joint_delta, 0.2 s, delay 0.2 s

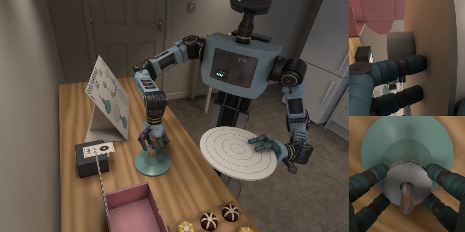R joints 66 30 -67 85 -112 97 -47, 524 -134 85, 0 0 -100, 10 -99 0, 37, tips 19 -27 130, 19 27 131, -19 25 130, -19 -26 131. L joints -21 20 17 122 -66 45 -79, 465 214 208, 71 -68 16, -12 11 99, 6, tips 19 33 131, 19 11 113, -19 11 113, -19 32 131. Torso joints 741. Base. Camera 1065 241 696, -73 -39 -56, -52 85 8

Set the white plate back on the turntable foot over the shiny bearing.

R499500500501500499501521t500488500i500511500m500513500r500488500 L501496500499504502495494t500499500i500508493m500508493r500496499 B500500500
